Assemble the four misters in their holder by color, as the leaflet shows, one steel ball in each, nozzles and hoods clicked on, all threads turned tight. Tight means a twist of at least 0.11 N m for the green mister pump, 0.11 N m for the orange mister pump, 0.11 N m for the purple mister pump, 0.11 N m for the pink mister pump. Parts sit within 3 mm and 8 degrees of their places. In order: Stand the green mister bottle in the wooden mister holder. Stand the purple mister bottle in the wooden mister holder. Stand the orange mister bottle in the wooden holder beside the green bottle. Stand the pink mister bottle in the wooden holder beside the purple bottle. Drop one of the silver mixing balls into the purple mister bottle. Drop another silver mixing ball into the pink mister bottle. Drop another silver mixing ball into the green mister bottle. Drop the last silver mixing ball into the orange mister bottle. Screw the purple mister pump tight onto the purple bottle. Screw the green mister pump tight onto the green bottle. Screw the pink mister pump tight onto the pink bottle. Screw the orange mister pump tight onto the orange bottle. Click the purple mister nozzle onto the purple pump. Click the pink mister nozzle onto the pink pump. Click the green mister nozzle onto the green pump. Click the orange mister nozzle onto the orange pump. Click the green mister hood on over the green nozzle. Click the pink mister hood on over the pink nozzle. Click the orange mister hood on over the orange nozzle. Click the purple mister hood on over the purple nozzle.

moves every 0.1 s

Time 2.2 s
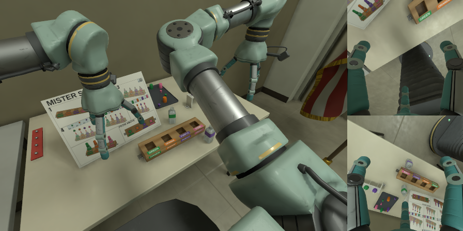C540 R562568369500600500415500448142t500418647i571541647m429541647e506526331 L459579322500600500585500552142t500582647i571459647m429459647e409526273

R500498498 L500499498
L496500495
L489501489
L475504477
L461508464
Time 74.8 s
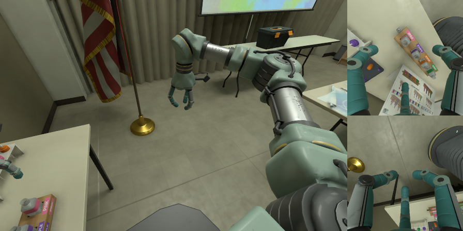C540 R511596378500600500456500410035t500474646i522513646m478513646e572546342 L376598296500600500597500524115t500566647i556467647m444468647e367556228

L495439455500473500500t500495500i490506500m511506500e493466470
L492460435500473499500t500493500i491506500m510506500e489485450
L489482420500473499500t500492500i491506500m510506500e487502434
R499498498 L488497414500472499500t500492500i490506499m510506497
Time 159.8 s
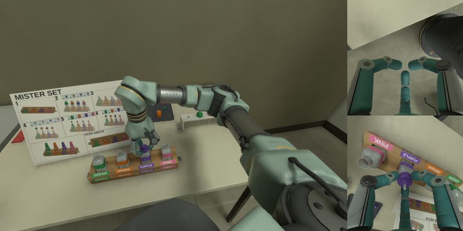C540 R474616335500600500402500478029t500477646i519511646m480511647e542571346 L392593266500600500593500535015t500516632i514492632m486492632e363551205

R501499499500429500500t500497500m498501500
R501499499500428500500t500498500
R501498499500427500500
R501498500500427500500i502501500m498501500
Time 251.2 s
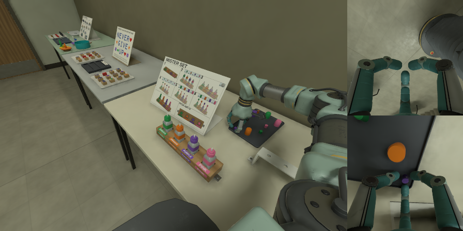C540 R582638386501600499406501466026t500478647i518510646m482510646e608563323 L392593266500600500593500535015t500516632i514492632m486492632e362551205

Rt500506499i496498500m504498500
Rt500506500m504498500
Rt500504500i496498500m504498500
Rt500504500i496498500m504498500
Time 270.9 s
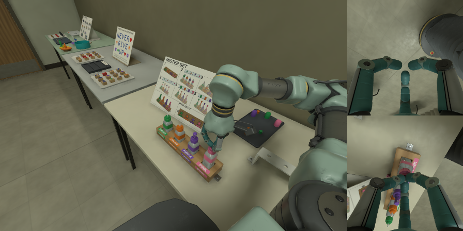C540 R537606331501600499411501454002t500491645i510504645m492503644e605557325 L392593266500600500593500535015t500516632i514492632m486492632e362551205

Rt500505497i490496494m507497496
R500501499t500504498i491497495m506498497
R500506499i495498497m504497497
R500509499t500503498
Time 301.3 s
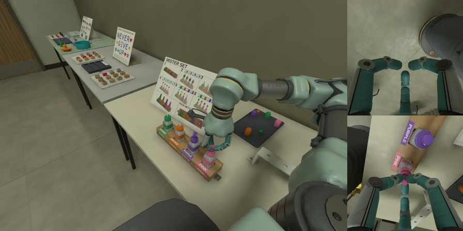C540 R536608332499600500582501557007t500488645i508506644m488506645e606555325 L392593267500600500593500535015t500516632i514492632m486492632e362551206

hold
R501510499m535481469
R501513499t500528480i467479468m536480468
R502515499m536480467
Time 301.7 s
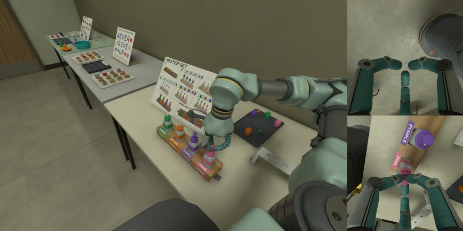C540 R536609332499600500582501557007t500489644i508506644m488506645e606555325 L392593267500600500593500535015t500516632i514492632m486492632e362551206

Ri466479467
Rt500529479i466479466m537479466
Rt500530479i465478465m537479465
Rt500530478i464478463m538478463
hold
R502510499
R502506499
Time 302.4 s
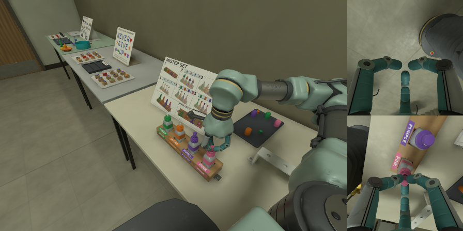C540 R536609332499600500582501557007t500489644i508506644m488506645e607555325 L392593267500600500593500535015t500516632i514492632m486492632e362551206

R502500499
R502494499
R501490499
R501490498
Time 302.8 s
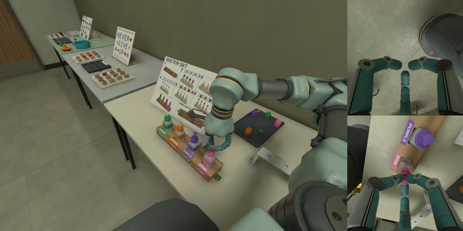C540 R536608331499600499582501557007t500489644i508507644m488506645e606555324 L392593266500600499594500535015t500516632i514492632m486492632e362551205

R500491498
R500495498i465478464m538479463
hold
hold
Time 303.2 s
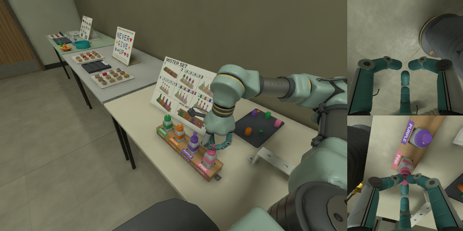C540 R536606331499600500582501557007t500489644i508507644m488506645e606554324 L392592266500600500594500535015t500516632i514492632m486492632e362551205

hold
Rt500529479i466478465m538480464
R500502499
R500506499
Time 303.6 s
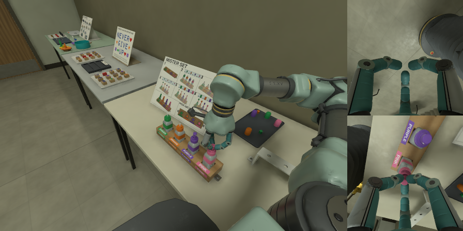C540 R536606331499600500582501557007t500489644i508507644m488506645e606554324 L392593266500600500593500535015t500516632i514492632m486492632e362551205

R500508499
R500506499
hold
hold
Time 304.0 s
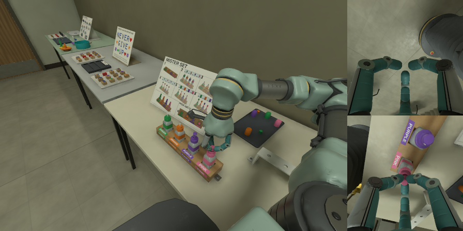C540 R536609331499600500582501557007t500489644i508507644m488506645e606555324 L392593266500600500593500535015t500516632i514492632m486492632e362551205

hold
Rt500516491i480487485m522488485
Rt500499500i499500500m501500500
R501500499t500499500i501501500m499501500
Rt500498500i502501500m498501500
Rt500497500i502501500m498501500
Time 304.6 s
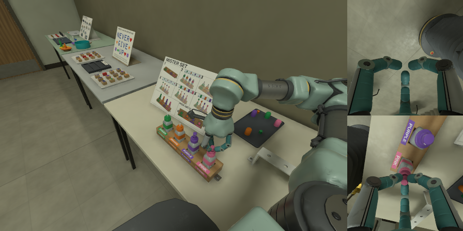C540 R536609331499600500582501557013t500486645i510508645m485508646e606555324 L392593266500600500593500535015t500516632i514492632m486492632e362551205

Rt500497500i502501500m498501500
Ri502501500
Rt500498500i504502500m498501500
Rt500497501i505502501m498502500
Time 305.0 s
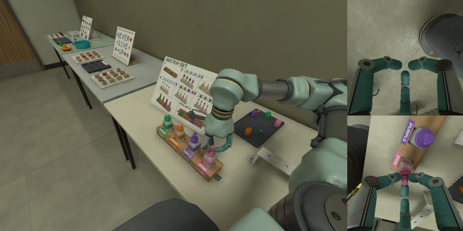C540 R536609331499600500582501557019t500482645i513510645m484509646e606555324 L392593266500600500594500535015t500516632i514492632m486492632e362551205

Rt500497501i505501501
R500494499t500497501m498502501
R501485499t500498501i503500501
R507472504500501500500
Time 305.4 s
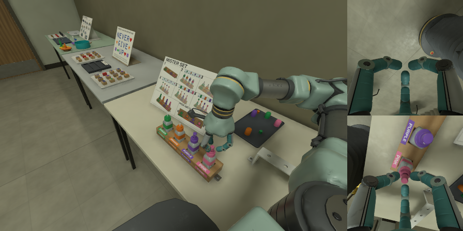C540 R536607331499600500582501557026t500479646i518510646m482511647e606555324 L392593266500600500594500535015t500516632i514492632m486492632e362551205

R517459510500502500500
R533461520500504500500
R549478530500504500500
R560500537500505500500
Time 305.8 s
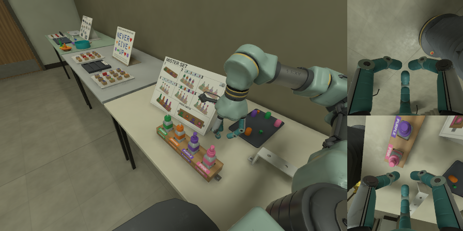C540 R547596338499600500584501554026t500479647i518510646m481511647e612552319 L392593266500600500593500535015t500516632i514492632m486492632e362551205

R566517540500505500500
R567525541501505499500
R566528541501504499500
R566529541501504499500
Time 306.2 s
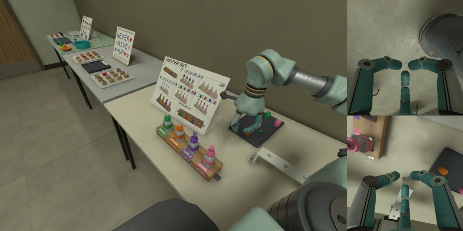C540 R568604352499600499587502550026t500479647i518510646m481511647e621556308 L392592266500600500593500535015t500516632i514492632m486492632e362551205

R565529541501505499500
R566529540501505499500
R565529540501505499500
R564528539501504500500
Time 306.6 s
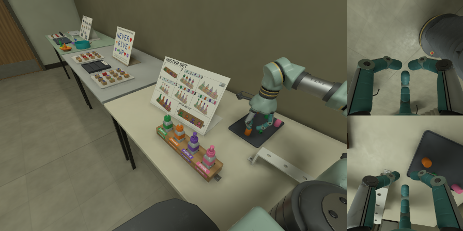C540 R589614365499600499589501545026t500479647i518510646m481511647e624556304 L392593266500600500593500535015t500516632i514492632m486492632e362551205

R560526537501504500500
R555525534501504500500
R549526531501504499500
R540526525
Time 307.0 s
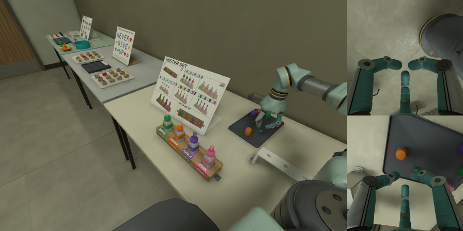C540 R607623377499600499591502541026t500479647i518510646m481511647e621557307 L392592266500600500593500535015t500516632i514492632m486492632e362551205

R529524518501502499500
R517518510
R508510504
R502503501501501500500
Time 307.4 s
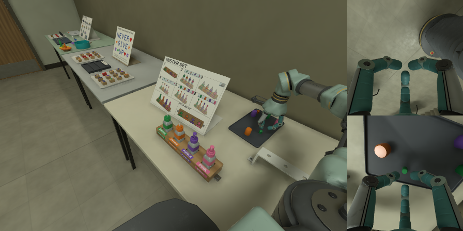C540 R613630380499600500592501540026t500479647i518510646m481511647e619558311 L392593266500600500593500535015t500516632i514492632m486492632e362551205

R500499499
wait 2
R500498499
hold
R499503499
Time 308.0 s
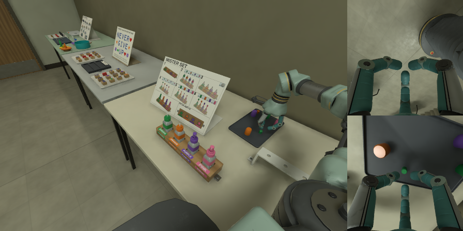C540 R613630381499600500592501539026t500479647i518510646m481511647e619558311 L392593266500600500593500535015t500516632i514492632m486492632e362551205

R496512499
R496520499
R496524500
R498520499
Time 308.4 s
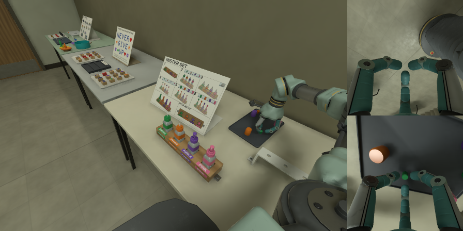C540 R612636381499600500592501539026t500479647i518510646m481511647e618559312 L392593266500600500593500535015t500516632i514492632m486492632e362551205

hold
hold
R500499499
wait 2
Rt500504500i496498500m504498500
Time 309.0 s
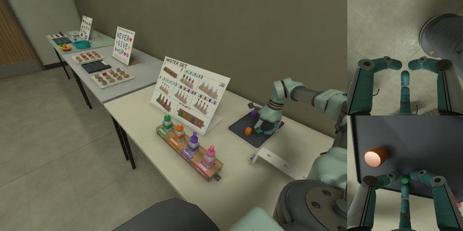C540 R612638381499600500592501539026t500479647i518510646m481511647e617560313 L392592266500600500594500535015t500516632i514492632m486492632e362551205

Rt500505500
Rt500505500i496498500m505497500
Rt500505500i495498500m505497500
Rt500504500i496498500m504497500
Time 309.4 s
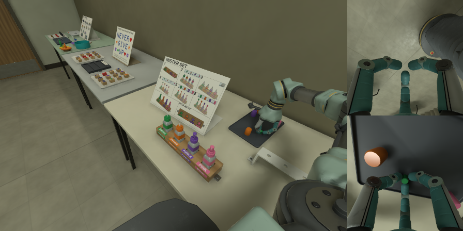C540 R612639381499600500592501539015t500485647i514508647m486508647e617560313 L392593266500600500593500535015t500516632i514492632m486492632e362551205

Rt500504498i495497497m505497497
Rt500510495i488493493m513493492
Rt500514492i483490489m518490488
R500497498m517490489
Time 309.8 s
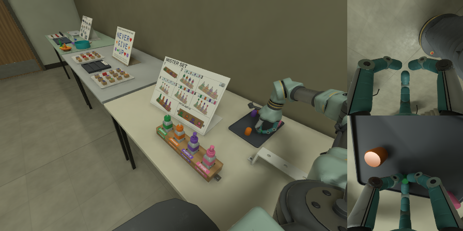C540 R612639381499600500592501539009t500487646i511506645m489507646e617560313 L392593266500600500593500535015t500516632i514492632m486492632e362551205

R500492498t500511495i487493492m513491492
R498483498t500510495
R493468497
R484454493i487493493
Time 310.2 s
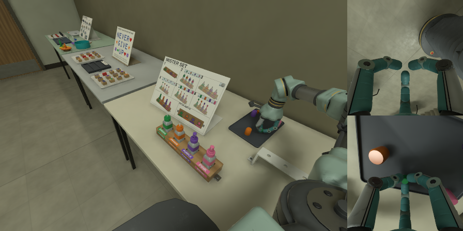C540 R612635380499600500592501539009t500487646i511506645m489507646e618559312 L392592266500600500594500535015t500516632i514492632m486492632e362551205

R467448487
R450450481
R435459477t500512494i485492491m515491491
R426467476t500514492i483490489m517489489
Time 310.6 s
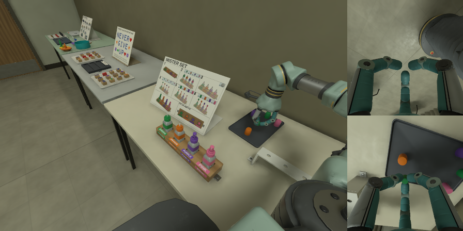C540 R598619376499600501592501539009t500487646i511506645m489507646e620557308 L392592266500600500593500535015t500516632i514492632m486492632e362551205

R422474479t500516491i482489487m519488487
R419476485499499500500i482489488
R418477491499498500500t500514493i484491490m517489489
R418477497t500510495i488493493m513492492e464497541 Le500500500
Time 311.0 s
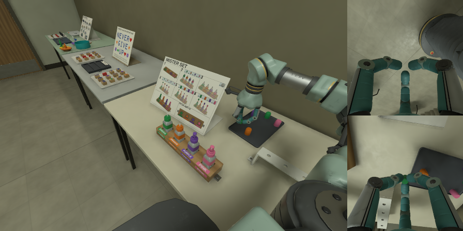C540 R573611371500600500592500540009t500488646i511506645m489507646e616557314 L392593266500600500593500535015t500516632i514492632m486492632e362551205

R418477502500498500500e457496543
R418477505e449491545
R418477508500498500500e444493545
R418476509500498501500e440490542
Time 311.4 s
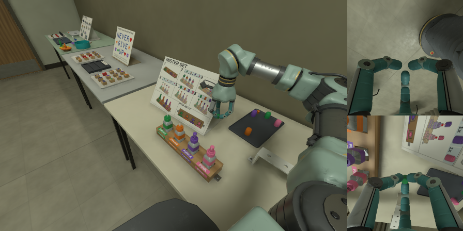C540 R546604372500600500591500542009t500487646i511506645m489507646e601555328 L392593266500600500593500535015t500516632i514492632m486492632e362551205

R419476510500498501500e434491540
R419477509500498501500e432489535
R418478510
R419481509500498500500
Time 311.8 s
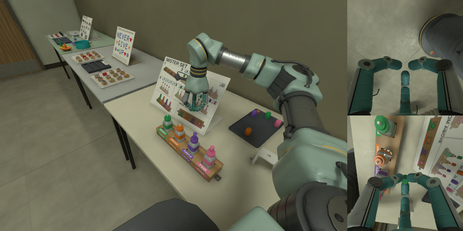C540 R520597375499600500590501544009t500487646i511506645m489507646e580551340 L392593266500600500593500535015t500516632i514492632m486492632e362551205

R423495509
R432510507500498500500
R453523505
R474526503501499501500t500512494i487493493m514490492
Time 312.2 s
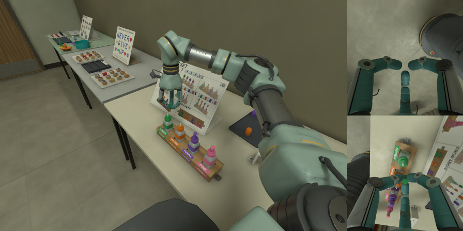C540 R497598378500600499589501545009t500487646i511506645m489507646e559551346 L392593266500600500594500535015t500516632i514492632m486492632e363551205

R492519501
Rt500511494i488493493m513491492
R501502499
hold
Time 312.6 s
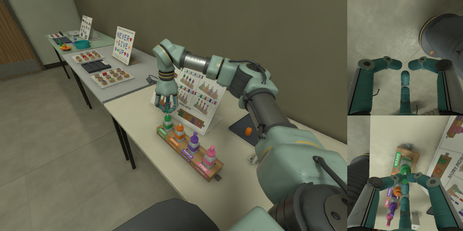C540 R495604379499600500589501546009t500487646i511506646m489506646e557554346 L392593266500600500594500535015t500516632i514492632m486492632e362551205

hold
R501503499
R501506499
R502509499
R501508499
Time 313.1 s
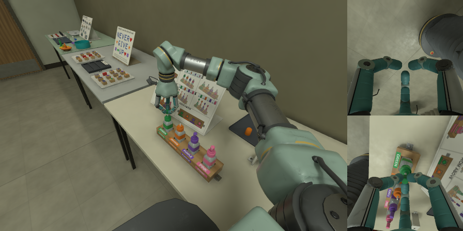C540 R495605379499600500589501546009t500487646i511506646m489506646e558555346 L392593266500600500593500535015t500516632i514492632m486492632e363551205

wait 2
Rt500512494i487492492m514490491
Rt500513493i485491491m516489490
Rt500515492i483490489m518488488
Rt500516491i482489488m519488487
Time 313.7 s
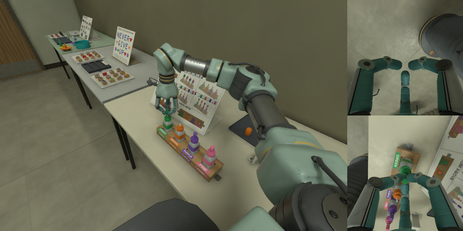C540 R495606379499600500589501545009t500488646i511506645m489506646e558556346 L392593266500600500593500535015t500516632i514492632m486492632e362551205

Rt500521487i475486482m526484480
Rt500523486i474485480m527483478
R501502499t500523485i474484479m528483477
R501505499
